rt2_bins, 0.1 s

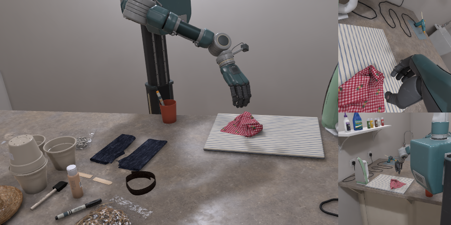R 649 -44 1047, -1 0 -100, 100 -8 -1, 36, tips 15 21 124, 21 72 125, 4 72 125, -12 73 122, -28 75 110. Camera 1572 -815 1558, -81 42 -41, 49 86 -10

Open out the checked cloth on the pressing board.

0 130 128 123 128 128 114 160 128 128 128 128 128 128 128 128 128 128 128 128 128 128 128
